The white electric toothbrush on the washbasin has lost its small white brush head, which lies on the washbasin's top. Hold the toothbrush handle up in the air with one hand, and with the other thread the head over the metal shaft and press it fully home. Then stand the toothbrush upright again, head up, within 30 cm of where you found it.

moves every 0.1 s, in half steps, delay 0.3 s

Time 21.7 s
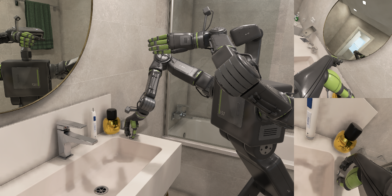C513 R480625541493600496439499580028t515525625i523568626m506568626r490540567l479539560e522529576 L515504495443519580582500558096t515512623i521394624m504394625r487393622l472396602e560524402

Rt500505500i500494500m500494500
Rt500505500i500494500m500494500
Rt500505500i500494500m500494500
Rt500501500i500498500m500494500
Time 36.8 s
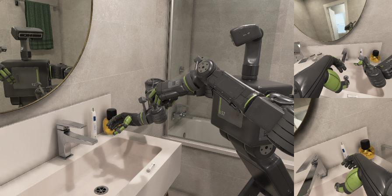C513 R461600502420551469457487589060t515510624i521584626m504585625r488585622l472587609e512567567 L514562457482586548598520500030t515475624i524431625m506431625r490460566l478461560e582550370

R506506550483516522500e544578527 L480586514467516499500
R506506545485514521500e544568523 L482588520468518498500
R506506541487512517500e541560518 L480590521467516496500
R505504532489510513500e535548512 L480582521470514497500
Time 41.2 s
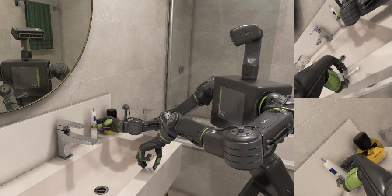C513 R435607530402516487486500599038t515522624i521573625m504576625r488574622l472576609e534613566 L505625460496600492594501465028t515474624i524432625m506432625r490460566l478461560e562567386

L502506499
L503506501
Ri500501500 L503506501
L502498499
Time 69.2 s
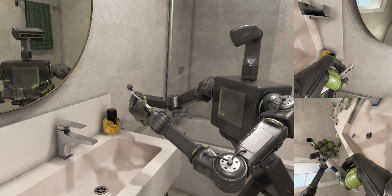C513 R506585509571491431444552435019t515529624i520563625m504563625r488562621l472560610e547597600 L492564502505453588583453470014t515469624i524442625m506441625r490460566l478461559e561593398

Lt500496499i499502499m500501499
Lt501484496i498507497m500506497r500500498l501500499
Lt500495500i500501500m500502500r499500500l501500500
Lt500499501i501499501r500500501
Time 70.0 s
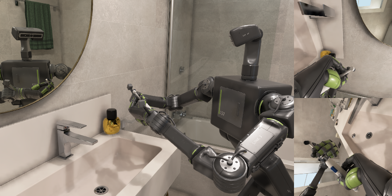C513 R506585509571491431444552435019t515529624i520563625m504563625r488563621l472560610e547597600 L492564502505453588583453470000t515463624i524450625m506450625r490460566l479461559e561593398

Lt501485494i498508497m500507496r500500498l500500499
Lt503473487i496514494m499513493r500500497l500500497
Lt504471485i495516493m498514492r500500497
Lt503471485i494515493r500500497l501500497
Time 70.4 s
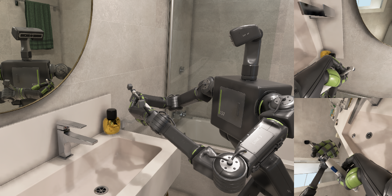C513 R506585509571491431444552436019t515529624i520563625m504563625r488563621l472560610e547597600 L492564502505453588583453470000t515460625i524449626m506450625r490460566l479461559e561593398

Lt504469483i494517492m499513492r500500497
Lt504468482i495518491r500500497l501499498
L502498499493508500500r500500497l500500498
L501498502486514497500m499512492l500500498
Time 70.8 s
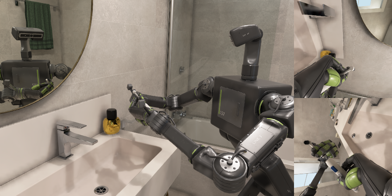C513 R506585509571491431444552436019t515529624i520563625m504563625r488562621l472560610e547597600 L492564502505452588583453470000t516457623i523450626m506454623r490460563l479461556e561593398

L501496502485516498500r500499497l500500498
L503498501487516498500l500499498
L505500501493510500500
L505502501r500499499l500499499
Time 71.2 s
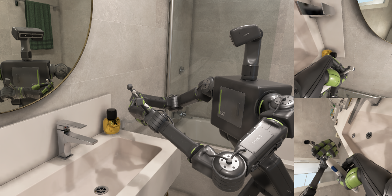C513 R506585509571491431444553436019t515530624i520563625m504563625r488562621l472560610e547597600 L492564502509457590581450468000t515456623i524451625m505455623r490460559l479460553e560591399

L507504500l500499499
L509508499r499499499
L510510501r499499499
L511512503r500498499
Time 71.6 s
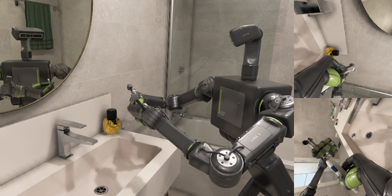C513 R506585509571490431445553436019t515530624i520563625m504563625r488562621l472560610e547597600 L493564503516462591578448465000t516456623i524451625m506455623r490459557l478459551e559590400

L514514503
L514514503r500499500
L514516503
L514516503
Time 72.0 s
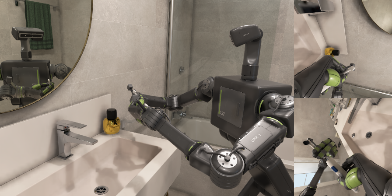C513 R506586509572491431445553436019t514530624i519563625m504563625r488562621l472560610e547597600 L493565503515462591578448465000t516456623i524450625m506455623r490458556l478458551e559590400

Lm499511493
Lt503471483
hold
Li494519491m499510494
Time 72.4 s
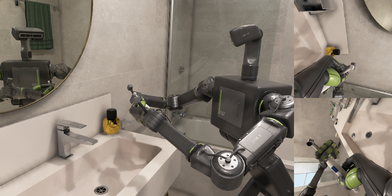C513 R507586509572491431445553436019t513530624i519563625m504564625r488562621l472560610e547597600 L495567504515462591578448465000t517455623i524450626m506456622r490457556l478458551e560591399

Rt504539482i501475489m500486494r500495498 Lt504466479i493522489m499512492
Rt506547474i500470486m501483492r501493498 L510510501t506458469i491527484m498517487
Rt507548472 Lt507457468i491529483
Rt507549472i495471486 L510512501
L513514502t507458468
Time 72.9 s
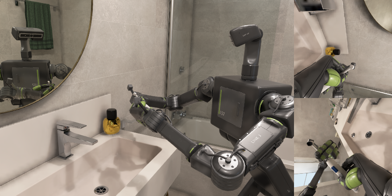C513 R507586509572491431445553436019t513530624i522563625m503563625r487562621l472560610e547597600 L495567504515462591578448465000t517454622i524449626m506456622r490457556l478458551e560592399

L514518503
Rt508548472 L516518504m498516489
Rm501482492 L516520504
Rt510550469m501484493 L516522504
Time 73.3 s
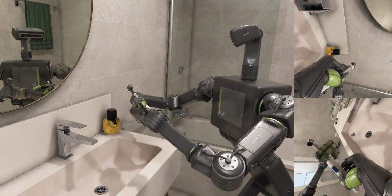C513 R507586509572491431445553436018t513530624i523563625m504563625r488562622l472560610e547597600 L495568504515462591578448465000t517453622i524450625m505457621r490457556l478458551e560592399

L517522506i491527484m498517487
L519522508
L520524507
L520526507m498516488
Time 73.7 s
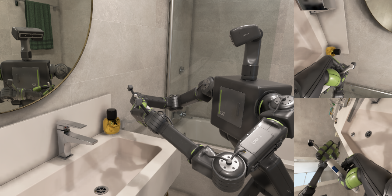C513 R507587509572491431445554436018t513530624i522563626m505564625r488562622l472560610e547597601 L496569504515462591578449465000t517453622i524450626m505458621r490457556l478458551e561593399

L521528508
L521528508
L516518504
hold
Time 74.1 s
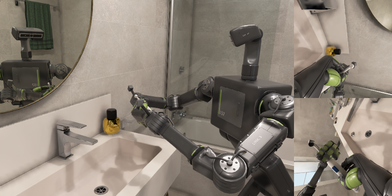C513 R508587509573491432446554436018t513531624i522564626m505564625r488563622l472560610e548597601 L497570504515462591579449466000t517453621i525449626m505458621r490457556l478458551e561593399

hold
Rt508547472i498471486m500485493 L508508502t506463472i491527485m498513491
Rt507541478i498474489m500487494r500494498 L502498499t504468479i492523488m499510494
Rt505534485i499478492m500489496r500495498 L496492498t503474485i493519491m499507496
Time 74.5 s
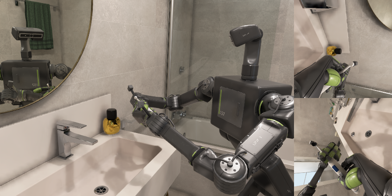C513 R508587509572491432446554436018t514531624i522564626m505564625r488562622l472560610e547597601 L498571505515462591579449466000t517451621i525449626m505460620r490457556l478458551e562594399

Rt504530487i499481493m500490496 L495488496t502479489i494517493m499505498
Rt503527490i498482494m500491497r501497499 L495488496t502481490i494515493m500503498
Rt503525491i499483494m500492497 L498490497t501483492i493515494
Rt502523492i500484495r500498499 Lt501484492i494513494m500502498
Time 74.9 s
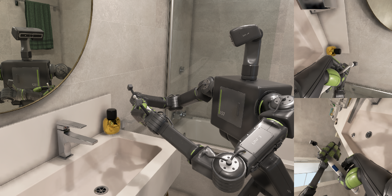C513 R507586509572491431445553436019t515531624i522565626m504564625r487562621l472560610e547597600 L496569504516463591578448465000t517452621i526449626m505459620r490457556l478458551e561593399

Rt502522492i500485495m500493497 Lt502485493m500501499
Lt502487494m501500501
Rt501521493i499486495r501499500 L502498496i495511496
Rt501520494 Lt501491496i496508497m500501500
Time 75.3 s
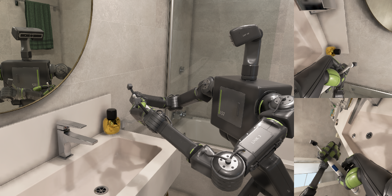C513 R506585509572491431444552435019t515530624i521565626m504564626r487562621l472560610e547597600 L495568504516462591578448465000t516452621i524449626m505459619r490457556l478458551e560592400

Lt499496498i498504498
Rt500520494i499486496 Lt499501500i500501499m499499499
Lt499503500i500498499m499497500
Lt499505500i500496499m499494500
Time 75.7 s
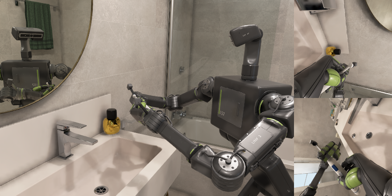C513 R506585509571491431444552435019t515530624i521565626m504564625r488562621l472560610e547597600 L495568504516462591578448465000t517452621i526449626m505459620r490457556l478458551e560592399

Lt499521502i500486500m498478504r500502503l500501504
Lt499521503i499486500m500472505l500501503
Lt499515503m501481504r500502507l501502505
Li497496500m502494502r500500504l500500503
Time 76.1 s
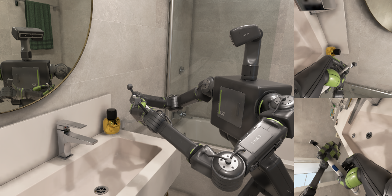C513 R506585509572491431444552435019t514530624i521565626m503564625r488563622l472560610e547597600 L495568504516462591578448465000t517453620i527446625m504455619r490457556l478458551e560592399

Lt500502501m502501501r500500503l500500503
L503498498t500505501i499496501m502497501r500500502l500500502
L502502487i500496500r500500502e503498493
L499506475t500506500i500495500m500495500r500500502l501500501e508504490
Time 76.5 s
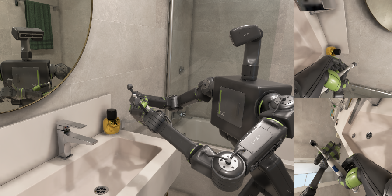C513 R506585509571491431444552436019t513530624i521565626m503564625r488563622l472560610e547597600 L495568504516462591578448465026t515473624i525433625m505432625r490459562l478460556e560592399

L495512461m500497500r500500502l501500501
R502496499501502502500 L494518450t500504500i500496500m500496500
R496494505500506504500 L495520438t500503500i500496500m500496500r500501501l500501501
R489492513501510509500 L502522429t500504500i500496500m500496500
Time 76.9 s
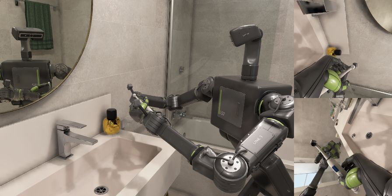C513 R506585509571491431444552436019t513530624i521565626m503564625r488563622l472560610e547597600 L495570500516462591578448465036t515479625i524428625m506428625r490459565l479460558e561592398

R481490523500516516500 L516518425
R475488529500520519500 L532510425t500503500i500498500m500498500
R473486533499524522500 L544504429
R469484535500528523500 L546504433i500499500m500499500
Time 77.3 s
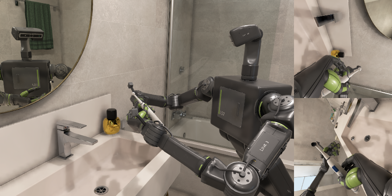C513 R504584511568494427438549439019t513530624i521565626m503564625r488563622l472560610e548596602 L494575486515462591578447465045t515483625i524423625m506423625r490460566l478461559e567597394

R469486537501528525500 L541504440m500499500
R471488541501528525500 L536502451t500501500i500499500
R475494543500528523500 L526502461
R481498546498528524500 L519500473
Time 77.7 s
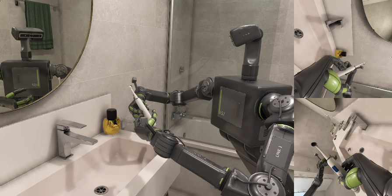C513 R496582518553505415420537453019t513530624i521565626m503564625r488563622l472560610e554592607 L503577471515462591578447466049t515485625i524422625m506422625r490460566l478461559e579600384

R489504551498528524500 L512500486
R493512555501528525500
R502520562501528525500
R510528568499528526500
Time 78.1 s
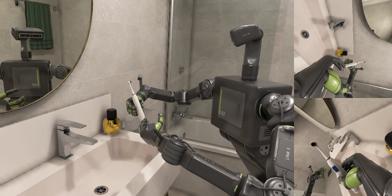C513 R490582528532513406406520471019t513530624i521565626m503564625r488563622l472560610e563591612 L508577464515462591578448465050t515486625i524421625m506421625r490460566l478461559e587600380

R518538569498526524500
R518544561499524522500t502520493i500488496m501494498r499498500e573556463
R512550532500518516500
R508554505502510511500 L501498497
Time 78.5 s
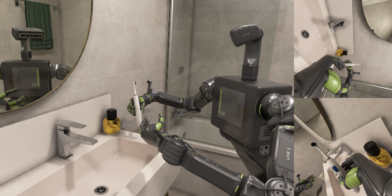C513 R489588543508517402400502492019t513530624i521565626m503564625r488563622l472560610e579602610 L508577464516462591578448465050t515486625i524421625m506421625r490460566l478461559e587601380

R503544489500504504500
R501528486r500497499
R502514487
hold
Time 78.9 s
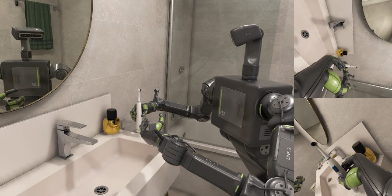C513 R491600549495517402400491504019t513530624i521564626m504564626r487563622l472560610e591613602 L508577464516462591578448465050t515486625i524421625m506421625r490460566l478461559e587601380

hold
hold
hold
hold
hold
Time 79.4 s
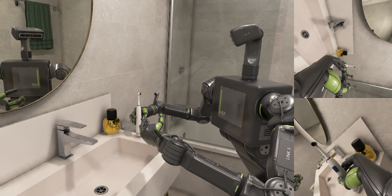C513 R491603547495517402400491504019t513530624i521564626m504564626r487563622l472560610e592615600 L508577464516462591578448465050t515486625i524421625m506421625r490460566l478461559e587600380

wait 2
R503498498501500502500
R502500496502500503500
R504502495505500504500
R503504498
R502504499
R502506499
R503506498
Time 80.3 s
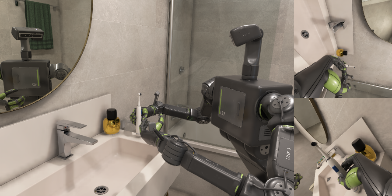C513 R491604547494519402401489504019t513530624i521564626m504564626r487563622l472560610e592615599 L508577464516462591578448465050t515486625i524421625m506421625r490460566l478461559e587600380

R503506498
R502506499
R502496499
hold
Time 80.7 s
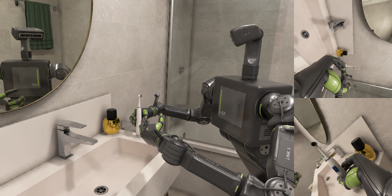C513 R491606547494519402401489504019t513530624i521564626m504564626r487563622l472560610e592616598 L508577464516462591578448465050t515486625i524421625m506421625r490460566l478461559e587600380

hold
hold
hold
hold
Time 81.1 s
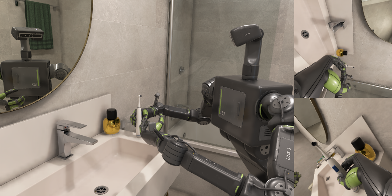C513 R491606546494519402401489504019t514530624i521565626m504564626r487563622l472560610e592616598 L508577463516462591578448465050t515486625i524421625m506421625r490460566l478461559e587600380

R502498499t501518494i499490497m500494498r501497499
Rt500507498i500496499m500498499r500499500
Rt500499500i500501500m500501500r500501500l500501500
Rt500498500i500503500m500503500r500503500l500503500
Rt500496500i500504500m500505500r500505500l500505500
Rt501489500i500511500m500510500r500512500l500513500
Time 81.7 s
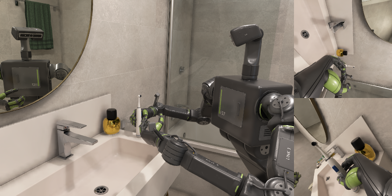C513 R491606547494519402401489504020t513529624i521565626m504565626r487563622l472560610e592616598 L508577463516462591578448465050t515486625i524421625m506421625r490460566l478461559e587600380

Rt501491500i500508500m500508500
Rr501506499l501511500
hold
Rt501500500
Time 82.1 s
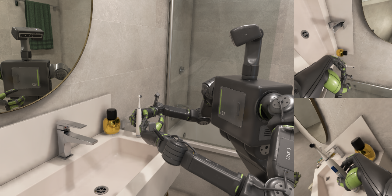C513 R491606547494519402401489504032t514524624i521571626m504571626r487570622l472567610e592616598 L508577463516462591578448465050t515486625i524421625m506421625r490460566l478461559e587600380

Rt501498500i500502499m500502499r500503500l500504499
R502496508t501495500i500505499m500505499r500505500l500506499
R504492519t500497500i500503500m500503500r500503500l500503500
R504488530t500495500i500505500m500505500r500505500l500504500
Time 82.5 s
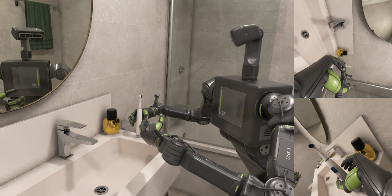C513 R491606547494519402401489504043t514518624i521576626m504576626r488576621l473577610e592616598 L508577464516462591578448465050t515486625i524421625m506421625r490460566l478461559e587600380

R505486539i500503500
R505484551t500495500i500504500m500505500r500505500l500505500
R506480561m500503500l500503500
R506476564t500497500i500503500m500503500r500503500l500503500
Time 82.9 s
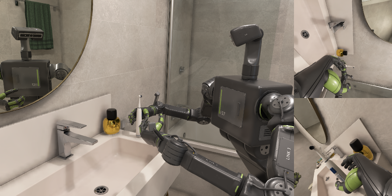C513 R491605551494519402401489504051t515514624i521580625m504580625r487580621l473583609e592616599 L508577463516462591578448465050t515486625i524421625m506421625r490460566l478461559e587600380

R506476564t500497500r500502500
R506478557i500502500
R504480546m500501500r500501500l500501500
R504482535
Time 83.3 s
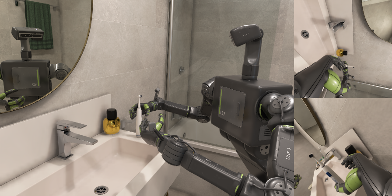C513 R492601564494519402401489504060t515509624i521585625m504585625r487585621l472588609e592613601 L508577464516462591578448465050t515486625i524421625m506421625r490460566l478461559e587600380

R504486526e497486511
R504492514
hold
R502498499
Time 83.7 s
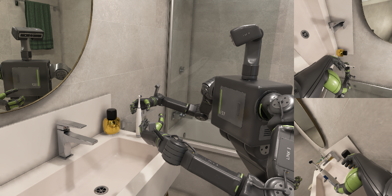C513 R493597575494519402401489504064t515507624i521586625m504586625r487587621l472590609e591611604 L508577464516462591578448465050t515486625i524421625m506421625r490460566l478461559e587600380

hold
hold
hold
hold
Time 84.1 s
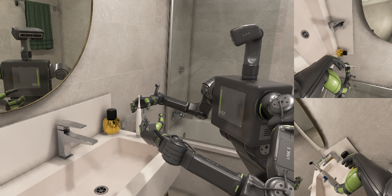C513 R493596577494519402401489504064t515507624i521586625m504586625r487587621l472590609e591610605 L508577464516462591578448465050t515486625i524421625m506421625r490460566l478461559e587600380

hold
hold
hold
hold
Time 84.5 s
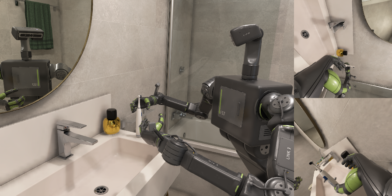C513 R493596577494519402401489504064t515507624i521586625m504586625r487587621l472590609e591610605 L508577464516462591578448465050t515486625i524421625m506421625r490460566l478461559e587600380

hold
hold
hold
hold
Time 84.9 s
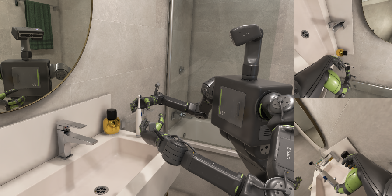C513 R493596577494519402401489504064t515507624i521586625m504586625r487587621l472590609e591610605 L508577464516462591578448465050t515486625i524421625m506421625r490460566l478461559e587600380

done
